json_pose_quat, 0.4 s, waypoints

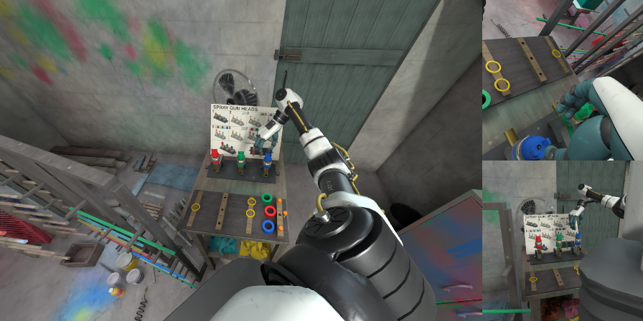R 420 -512 1030, 0 0 -100, 26 96 -1, 44, tips 15 18 124, 23 76 125, 6 76 125, -10 40 66, -21 39 59. Base. Head -40 45. Camera 55 -59 1538, 54 -45 -71, -64 -77 0
{"arm": {"position": [0.420, -0.512, 1.030], "rotation": [0.001, -0.132, -0.991, 0.002], "gripper": 0.044, "thumb": [0.015, 0.018, 0.124], "index": [0.023, 0.076, 0.125], "middle": [0.006, 0.076, 0.125], "ring": [-0.010, 0.040, 0.066], "little": [-0.021, 0.039, 0.059]}, "base": [0.000, 0.000, 0.000], "head": [-0.693, 0.790]}

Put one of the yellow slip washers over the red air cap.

{"arm": {"position": [0.459, -0.366, 0.971], "rotation": [0.002, -0.238, -0.971, 0.000], "thumb": [0.015, 0.017, 0.124]}}
